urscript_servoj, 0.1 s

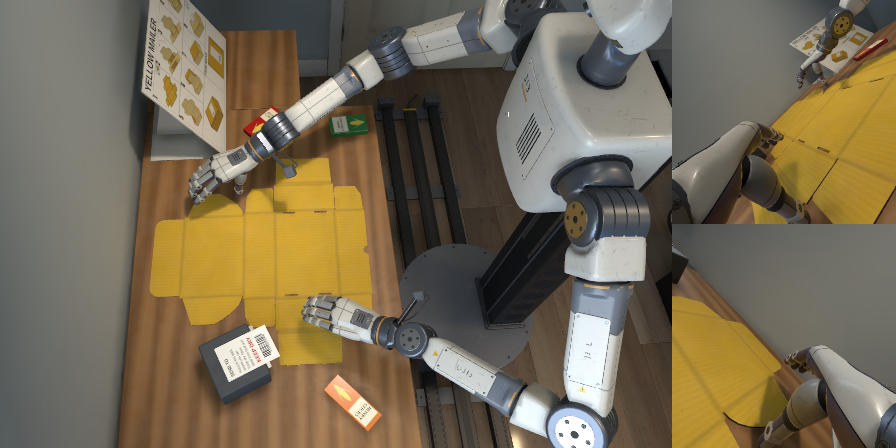R joints 46 24 -63 59 28 -10 26, 733 -119 45, 42 20 -88, 80 38 47, 96, tips 15 -12 123, 21 106 124, 4 107 126, -12 107 122, -28 105 102. L joints 6 57 -46 109 -19 -14 67, 482 204 45, 41 -23 -88, -77 43 -47, 96, tips 15 12 123, 21 -106 124, 4 -106 125, -13 -107 122, -28 -104 102. Torso joints 764. Camera 568 620 1256, -8 -47 -88, -100 8 5
servoj([0.7954, 0.4257, -1.1036, 1.0248, 0.4954, -0.1764, 0.4594]) # right
rq_move(0) # right
set_thumb([0.015, -0.012, 0.123]) # right
set_index([0.021, 0.106, 0.124]) # right
set_middle([0.004, 0.107, 0.126]) # right
set_ring([-0.012, 0.107, 0.122]) # right
set_little([-0.028, 0.105, 0.102]) # right
servoj([0.0985, 0.9861, -0.8077, 1.8984, -0.3312, -0.2424, 1.1735]) # left
rq_move(0) # left
set_thumb([0.015, 0.012, 0.123]) # left
set_index([0.021, -0.106, 0.124]) # left
set_middle([0.004, -0.106, 0.125]) # left
set_ring([-0.013, -0.107, 0.122]) # left
set_little([-0.028, -0.104, 0.102]) # left
set_torso([0.764])

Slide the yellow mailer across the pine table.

servoj([0.7929, 0.4190, -1.1056, 1.0080, 0.4947, -0.1649, 0.4578]) # right
set_middle([0.004, 0.106, 0.125]) # right
servoj([0.0898, 0.9738, -0.8009, 1.8835, -0.3413, -0.2345, 1.1710]) # left
